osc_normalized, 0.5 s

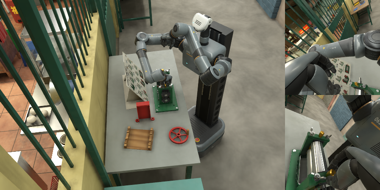R 368 -64 217, 0 -1 -100, -97 -26 0, 12, tips 17 31 123, 25 61 124, 6 59 125, -14 43 56. L 269 -136 485, 2 -6 -100, -11 99 -6, 30, tips 17 -23 123, 26 -70 125, 6 -70 125, -13 -40 66. Base. Camera 1243 942 1547, -38 -57 -73, -78 62 -9

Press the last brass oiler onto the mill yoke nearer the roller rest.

[-0.002, 0.000, -0.061, 0.000, 0.000, 0.000, 1.00, 0.042, 0.232, -0.169, -0.013, -0.128, -0.068, 0.000, -0.121, -0.079, -0.001, 0.002, 0.006, 0.000, 0.000, 0.000, 0.000, 0.000, 0.000, 0.37, 0.000, 0.000, 0.000, 0.000, 0.000, 0.000, 0.000, 0.000, 0.000, 0.000, 0.000, 0.000, 0.000, 0.000, 0.000]
